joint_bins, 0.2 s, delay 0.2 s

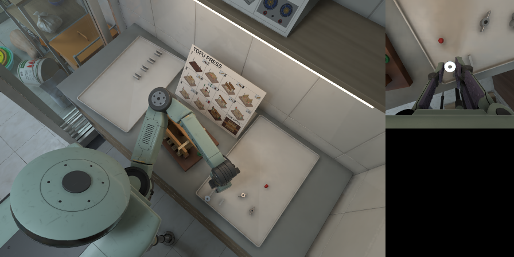R joints -28 109 77 133 67 86 -83, 468 -228 84, 1 -1 -100, -40 -92 1, 24. Torso joints 616. Base. Camera 234 -267 1212, 31 24 -92, 63 -77 1

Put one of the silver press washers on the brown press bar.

93 118 110 135 120 143 151 38 128 128 128 128
